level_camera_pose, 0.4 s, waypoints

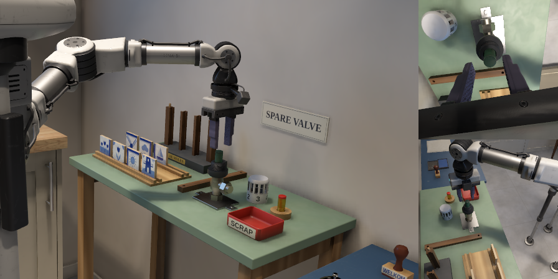R 54 356 1307, 1 100 0, -70 1 -71, 42. Camera 521, 2 26 97, 100 -6 0
R513589577501600500430501429042

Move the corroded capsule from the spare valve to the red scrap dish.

R513598577501600499430500429042
